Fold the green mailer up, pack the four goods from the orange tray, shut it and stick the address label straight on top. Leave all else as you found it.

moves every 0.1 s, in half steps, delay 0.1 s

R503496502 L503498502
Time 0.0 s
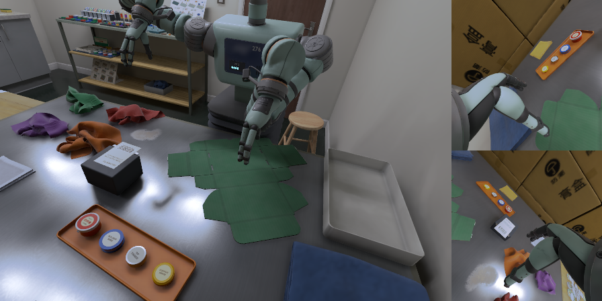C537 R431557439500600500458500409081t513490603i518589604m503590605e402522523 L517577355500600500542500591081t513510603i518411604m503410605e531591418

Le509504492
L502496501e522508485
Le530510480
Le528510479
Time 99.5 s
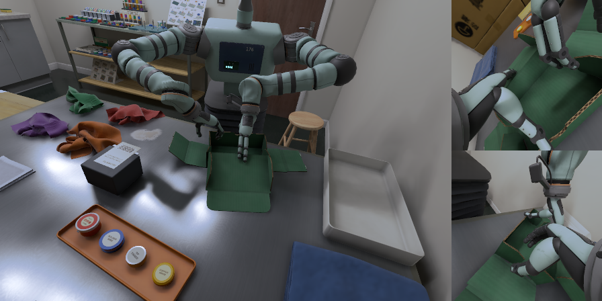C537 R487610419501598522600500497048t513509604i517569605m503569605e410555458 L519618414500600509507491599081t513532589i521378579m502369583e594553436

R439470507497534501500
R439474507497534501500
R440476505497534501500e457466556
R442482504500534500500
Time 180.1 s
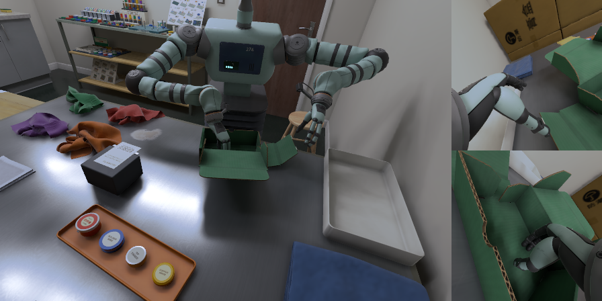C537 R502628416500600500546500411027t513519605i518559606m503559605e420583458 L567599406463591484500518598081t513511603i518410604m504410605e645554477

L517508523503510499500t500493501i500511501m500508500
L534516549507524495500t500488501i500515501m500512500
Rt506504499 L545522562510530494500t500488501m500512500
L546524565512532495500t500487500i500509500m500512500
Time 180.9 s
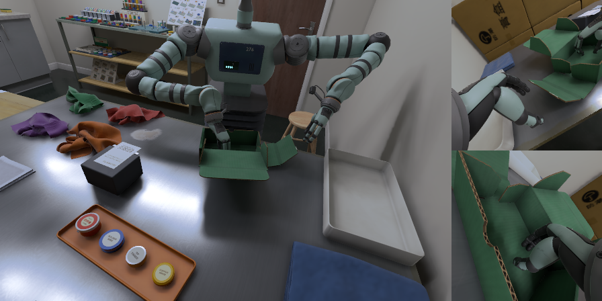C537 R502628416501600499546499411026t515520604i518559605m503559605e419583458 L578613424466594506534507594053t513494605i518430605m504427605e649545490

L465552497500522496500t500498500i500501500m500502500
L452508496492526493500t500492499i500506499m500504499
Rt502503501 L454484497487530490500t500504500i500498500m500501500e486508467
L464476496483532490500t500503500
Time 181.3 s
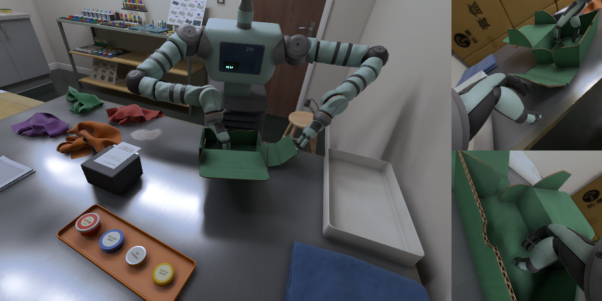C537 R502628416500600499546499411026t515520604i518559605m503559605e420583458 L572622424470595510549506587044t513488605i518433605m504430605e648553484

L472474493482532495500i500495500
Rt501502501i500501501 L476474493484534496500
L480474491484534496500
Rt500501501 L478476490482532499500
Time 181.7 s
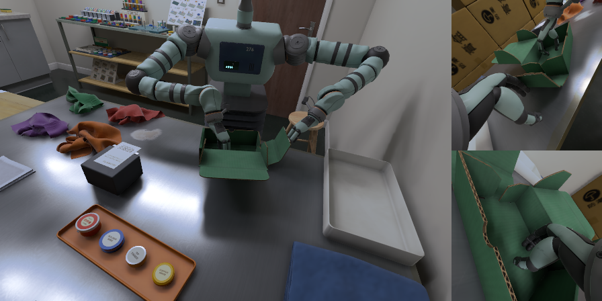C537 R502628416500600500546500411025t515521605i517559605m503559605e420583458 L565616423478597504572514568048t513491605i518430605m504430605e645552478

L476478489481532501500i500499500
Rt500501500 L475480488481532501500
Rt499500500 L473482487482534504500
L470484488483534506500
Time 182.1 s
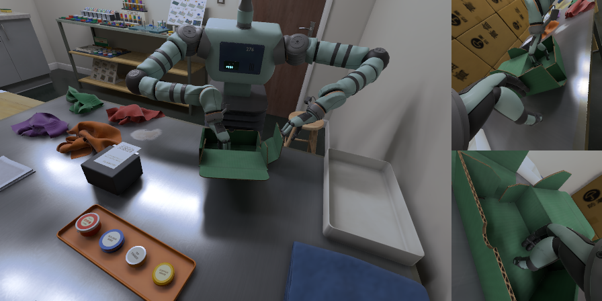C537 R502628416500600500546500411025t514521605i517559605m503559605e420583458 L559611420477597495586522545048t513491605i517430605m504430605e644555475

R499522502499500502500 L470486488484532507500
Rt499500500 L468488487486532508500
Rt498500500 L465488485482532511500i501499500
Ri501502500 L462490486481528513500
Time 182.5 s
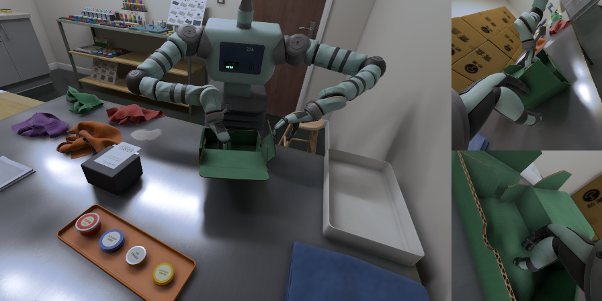C537 R502628416500600500546500411026t514520605i517558605m503559605e420583458 L553608417469595490593532519048t513491605i518430605m504430605e641563470

Ri502502501 L456496489477518512500
L450502490470506513500
R496522503t498500500 L454510492468496512500
L459518495468488507500
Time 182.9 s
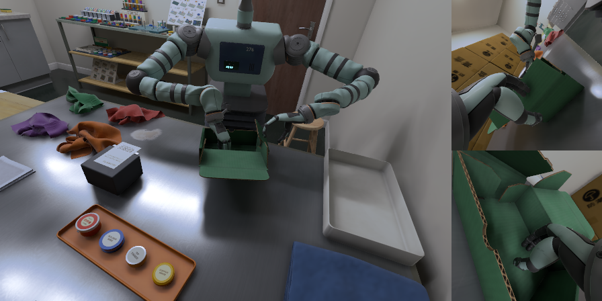C537 R503628416500600499546500411026t514520604i518558605m503559605e420583458 L543608414459588476591542501048t513491605i518430605m504430605e637572468

Ri501503501 L463524497470484504500i499499501
Rt497501501 L466522499472486500500
Ri500503501 L469520501473490494500
L474522501471490486500
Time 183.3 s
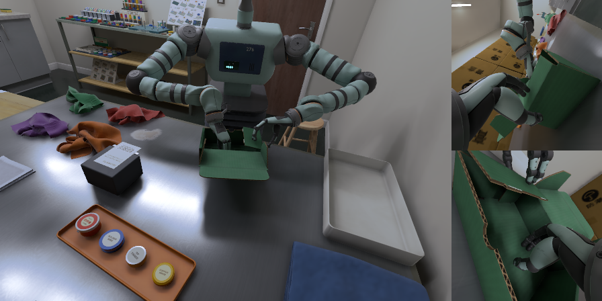C537 R502628416500600499545499411026t514520604i518558606m503559605e420583458 L535612414461579453590544500049t513491605i517429606m504430605e635577467

Rt496500500i500503500 L486518497476488486500
L497508494i501501500
Rt496499500 Li501502499
Lt500496500i500499500m500501500
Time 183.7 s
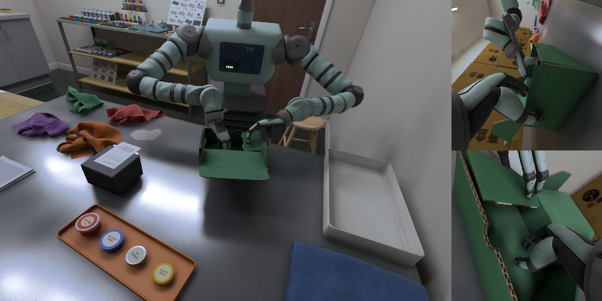C537 R502628416500600500545500411025t513521605i518559605m503559605e420583458 L532615413469575441592539500049t513491605i517428606m504430605e632588470

Rt496498500 Lt500501500i500502500m499500500
Lt500499500i500500499m500501500
L499504497498498492500t500495500i500499500m500505500
L498510495494498483500t500495500
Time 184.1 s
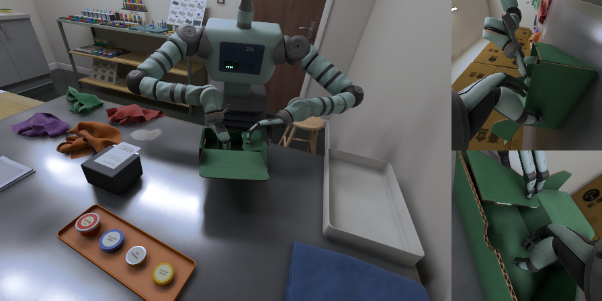C537 R503628416500600500545500411026t513520604i518559605m503559605e420583458 L533615413470575441593538500048t513490605i518428605m503431605e632588470

L498514495492498477500m500505500
Rt495498501 L499516497493498475500t500501500m500505500
L500516500494498478500t500494499i500504500m500502499
L502514501494498483500
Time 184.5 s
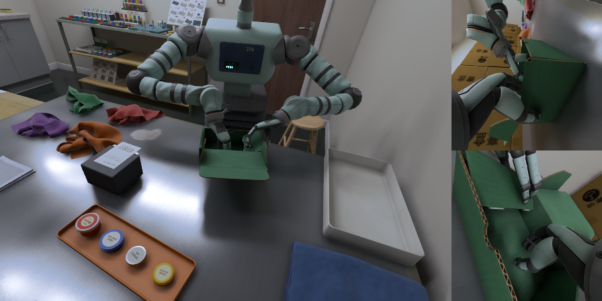C537 R503628416500600500545500411026t513520604i518559605m503559605e420583458 L533618412483575436598522500042t513487605i518427606m503437605e629590468

Ri501502501 L503512499493498487500
L503512499494498490500t501495500i500504500m500503500
L503512499494498490500t501495500i500505500m500504500
L503512499493500492500t501495500
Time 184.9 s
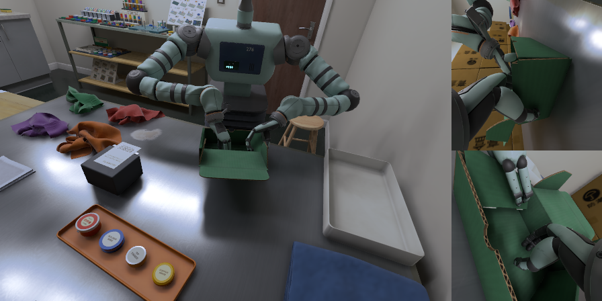C537 R503628416500600500545500411026t513520605i518559605m503559605e420583458 L534621412491573432599512501034t513481604i518431606m503438605e628592468

Rt495497501i500502501 L503510499494500494500t500495499i500504500m500504500
L504510500495498497500t500494499i500505500m500505500
L504508500494498499500t500493498i500505499
Rt495496500 L505508498494500499500t501493499i500506499m500506499
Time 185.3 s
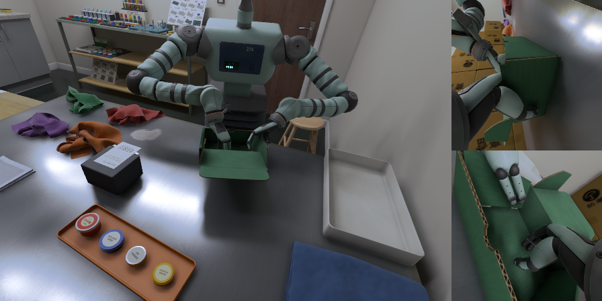C537 R503628416500600500545500411026t513521605i518559606m503559605e420583458 L535623412494570429600509501025t513475603i517435606m503440605e628594470

L505508498496500500500t501493499i500506499m501507499
L505510498t501493498i500507499m501508498
Ri500501500 Lt501491498i500508499m501508498
Lt501490497i500508499m500508498
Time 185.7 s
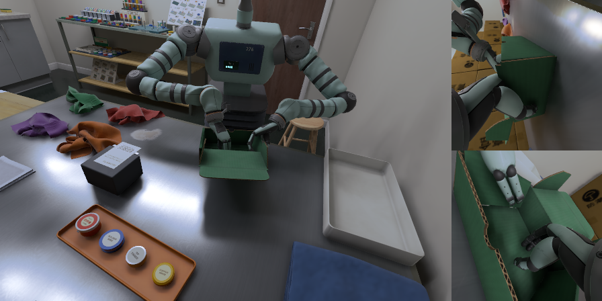C537 R503628416500600499546499411026t513521605i518559606m503559605e420583458 L535623413495569428600509501020t513473603i517438605m503442605e628594471

Rt495495500 L505510498t502489497i500508499m500509498
Lt502487496i500509498m500509498
Ri499501500 Lt502486495i500510497m501510497
Lt502485495i500510497
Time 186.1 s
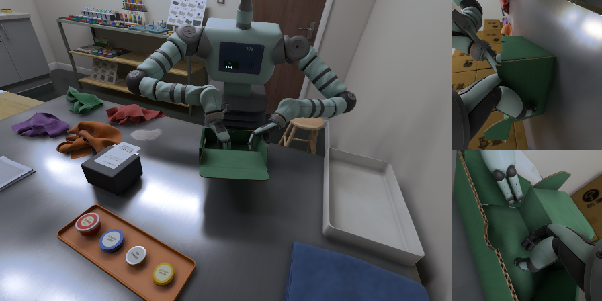C537 R503628416500600499546499411026t513520604i518559605m503559605e420583458 L536623413495569428600508502018t512472603i518439605m503442606e628594471

Li500511498m501510497
L505508498496502500500t503484494i499511498m500510497
Rt495495501 L504506497t503483493i499511497
Ri500500501 L504504497497504498500
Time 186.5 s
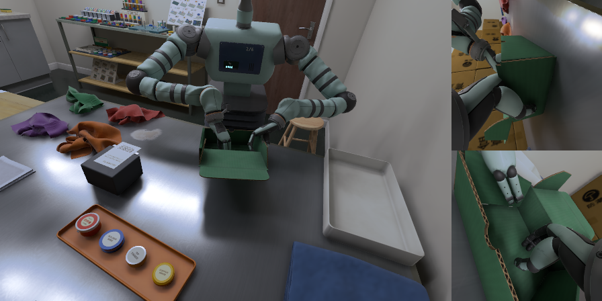C537 R503628416500600499546499411026t513520604i518559605m503559605e420583458 L536624413496569428600507502016t512471603i518441605m503443606e628595471

Rt495494501 L504504497495504497500t503480492i500513496m501512496
L504504497495502497500
L504504497497502498500t503478491i500515496m501513496
L504504497497502498500
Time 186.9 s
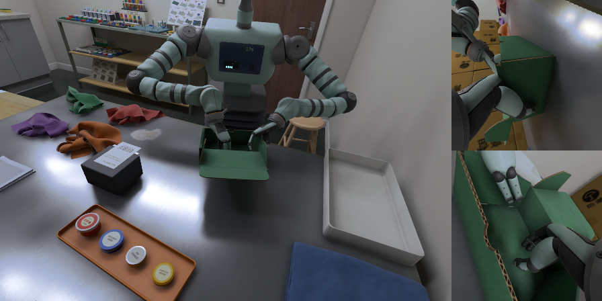C537 R503628416500600499546499411026t513520604i518558606m503559605e420583458 L536623413498569428600504501015t512470603i518442605m504444606e627594469

Lt503476489i499516495m500514495
hold
Lt504475488i499517494m500515494
Lt504474487
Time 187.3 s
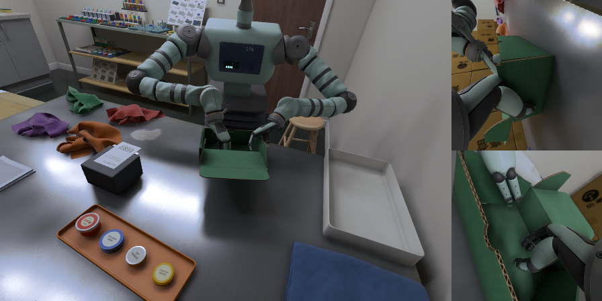C537 R503628416500600499546499411026t513520604i518558606m503559605e420583458 L536624413499569428600503502013t512470603i518443605m503445606e627594469

Lt504473486i499517494
Lt504472485i499518493
Ri499502500
Lt504471484m501515493
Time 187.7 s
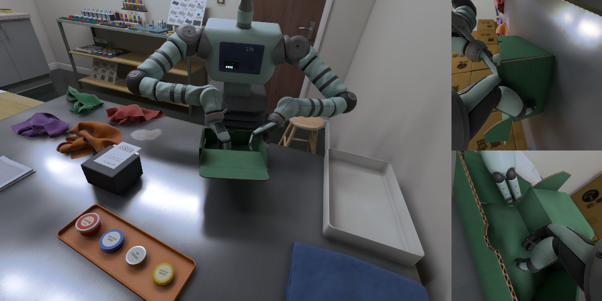C537 R503628416500600499546499411026t513520604i518558606m503559605e420583458 L536624413499569428600503502012t512469603i518444605m503446606e627594469

Rt495495501
hold
Ri500501500
hold
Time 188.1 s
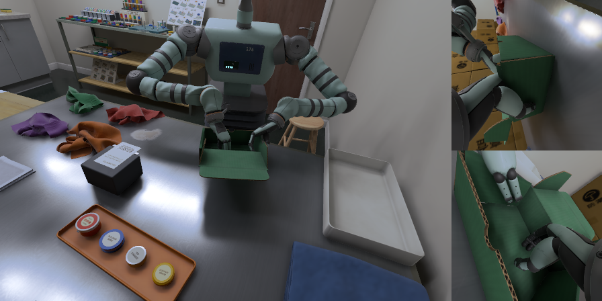C537 R503628416500600500546500411026t512521604i517559605m503559605e420583458 L536624413500569428600503502012t512469603i518444605m504446606e627594469

L501502498
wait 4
Ri500500501
hold
Rt496493500
hold
Rt496494500 Lt504473486i499517494
L501508498497504501500t503478490i499513496m500513495
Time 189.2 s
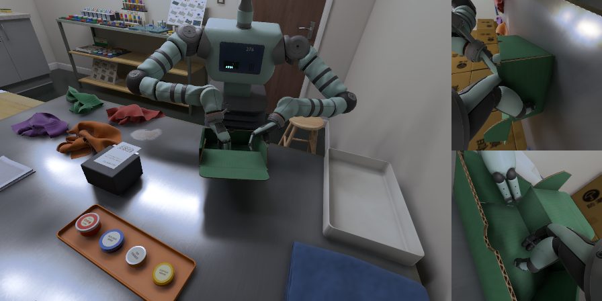C537 R503628416500600499546499411027t513519604i518558605m503559605e420583458 L536624412500569428600503502011t512469603i518444605m504446606e627594469

L501514498497504498500t503481492i499510497m500512495
L501518498t503483493i499508497m500510496
Rt496495501 L502520497497502498500t503485494
L502522497496504495500t503486495i499506498m500508497
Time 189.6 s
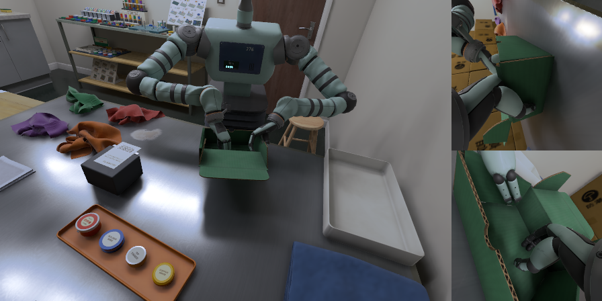C537 R503628416500600499546499411026t513520604i518558605m503559605e420584458 L536624413501570428600501502011t511470603i518445604m503447606e626594468

Rt496495501i500501500 L502522497495504497500t503487495
Ri500501500 L502522497t504487496i500504499
L502522497493504501500t504488496i500503499m501506498
L503522495m501505498
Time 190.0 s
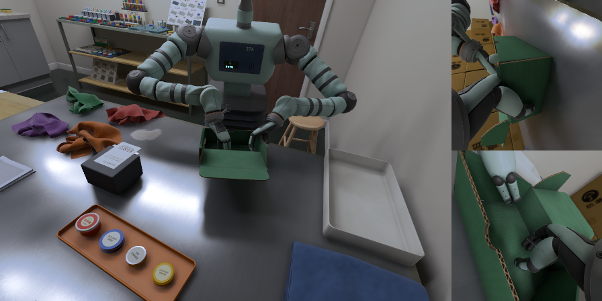C537 R503628416500600499546499411026t513521604i518559605m503559605e420583458 L536624413503571429600498502009t510470603i517448603m503449605e626593467

L503522495i500501500
Lt504488496
hold
Lt505489497
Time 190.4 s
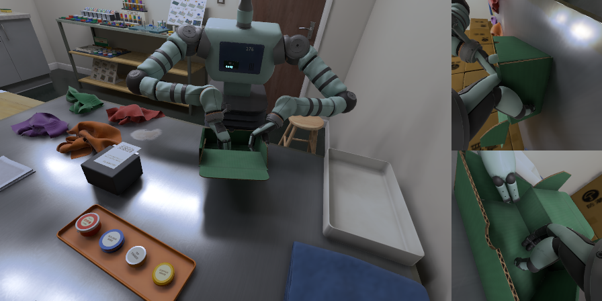C537 R503628416500600499546499411026t513521604i518560605m503559605e420583458 L536625413504571430600497502008t509470603i517449604m504450605e626593467

hold
Ri500499500 Lt505487496i500502499
L503514495t506477490i500508497m500507497
Rt496493501 L503508495t507470485i500513495m500510495
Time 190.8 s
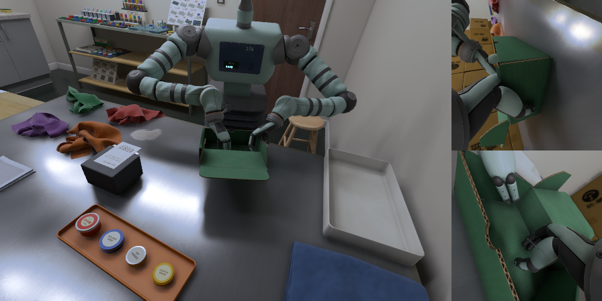C537 R503628416500600499546499411026t513521604i518560605m503559605e420583458 L536625413504571430600497502007t509470603i517449603m504451605e626593467

L501506494t507471484
L500504496t507470484i499512495m500511495
hold
L500502496m501511495
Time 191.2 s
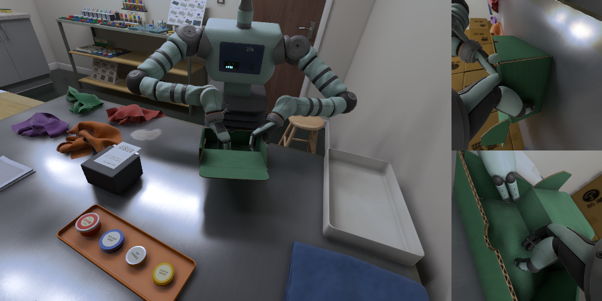C537 R503628416500600500546500411026t513520604i518559605m503559605e420583458 L536624413504570429600497502003t510468603i517452603m503452604e626593467

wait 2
Lt505471485i501511495
L500508496t504476489i501507497m500509496
Rt496494501 L499514497t503480491i501505498m500507496
L502518497t503482493i500503499m500506497
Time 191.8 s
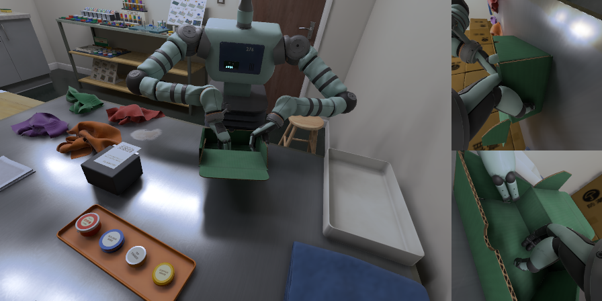C537 R503628416500600500546500411026t513520604i518559605m503559605e420583458 L536624413504570428600497502004t511469603i518452603m504452605e626593467

Ri500499501 L502522497t504483493i500502499
Lt504484494i499501500m500505498
L503522495t504485495
L503524495m500504498
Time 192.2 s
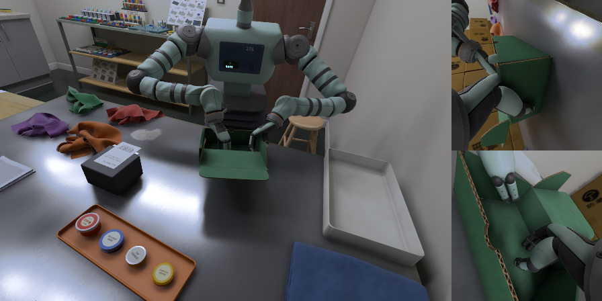C537 R503628416500600499546499411026t513520604i518559606m503559605e420583458 L536625413504570429600497502005t510469603i517452603m504452605e626593467

Lt505486495i500501500
hold
Li500500499
hold
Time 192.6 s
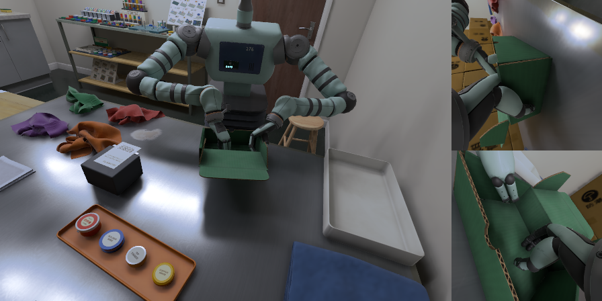C537 R503628416500600499545499411026t513520604i518559606m503559605e420584458 L536625413504571429600497502005t509470603i517452603m503452605e626593467

Ri500499500 Lt505486496
hold
L501518494t506480492i500504499m500506497
L503512495t508470484i500511496m501510495
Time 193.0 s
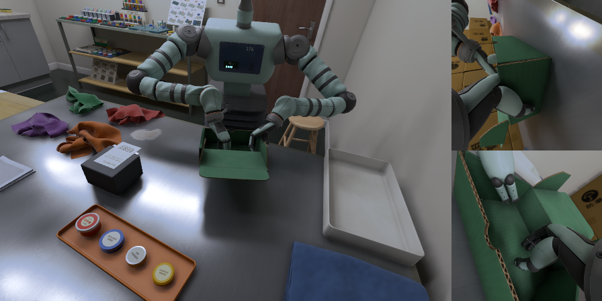C537 R503628416500600499545499411026t513520604i518559606m503559605e420584458 L536625413504571429600497502006t509470604i517451602m503452605e626593467

Ri499500499 L503506495t508468483i500512495
L501504494t508468482i500513494m501512494
hold
L500504496
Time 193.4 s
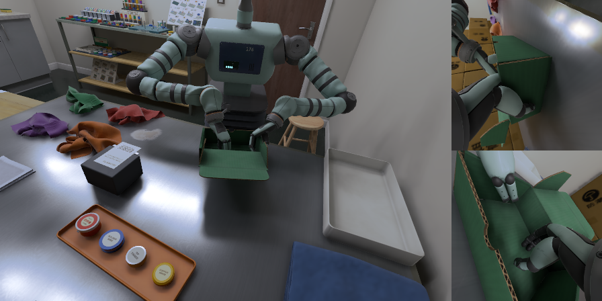C537 R503628416500600500546500411026t513520604i517559605m503559605e420583458 L536625413504570429600497502003t510469603i518453602m505452605e626594467

hold
hold
L502506497496504503500t505472486i498510496m499510495
Ri501500501 L502512497501504503500t504476489i499507498m499509496
L500516496504506505500t504479491i499505498m500508496
